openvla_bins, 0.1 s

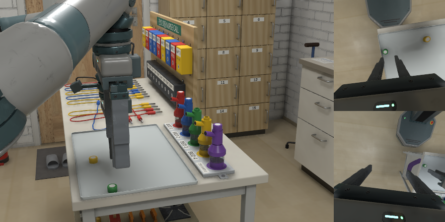R -88 59 749, 1 95 31, -23 -30 93, 128. L -131 121 1084, 2 95 32, -26 -30 92, 40. Base. Camera 540, -1 -95 -31

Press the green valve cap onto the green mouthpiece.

128 128 128 128 128 128 255 126 131 126 128 128 128 79 128 128 128
